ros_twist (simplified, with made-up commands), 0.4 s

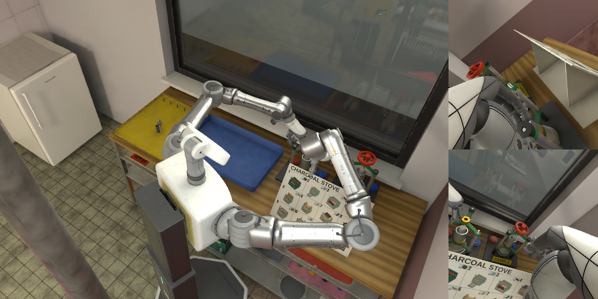R 532 -177 1255, 0 0 -100, 100 0 0, 104, tips 9 -10 133, 25 112 135, 6 113 135, -11 113 131. L 694 104 1035, 0 1 -100, -31 95 1, 24, tips 16 -32 133, 25 -71 135, 7 -73 135, -11 -47 60. Base. Camera -334 -732 2407, 39 55 -74, 81 -58 -1

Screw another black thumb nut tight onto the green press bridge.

right_twist: {linear: {x: 0.000, y: -0.002, z: 0.000}, angular: {x: 0.00, y: 0.00, z: 0.00}}
right_gripper: {position: 0.104}
right_thumb: {thumb_x: 0.000, thumb_y: 0.000, thumb_z: 0.000}
right_index: {index_x: 0.000, index_y: 0.000, index_z: 0.000}
right_middle: {middle_x: 0.000, middle_y: 0.000, middle_z: 0.000}
right_ring: {ring_x: 0.000, ring_y: 0.000, ring_z: 0.000}
left_twist: {linear: {x: -0.002, y: -0.001, z: 0.000}, angular: {x: 0.01, y: 0.01, z: 1.77}}
left_gripper: {position: 0.021}
left_thumb: {thumb_x: 0.000, thumb_y: 0.000, thumb_z: 0.000}
left_index: {index_x: 0.000, index_y: 0.000, index_z: 0.000}
left_middle: {middle_x: 0.000, middle_y: 0.000, middle_z: 0.000}
left_ring: {ring_x: 0.000, ring_y: 0.000, ring_z: 0.000}
cmd_vel: {linear: {x: 0.000, y: 0.000}, angular: {z: 0.000}}
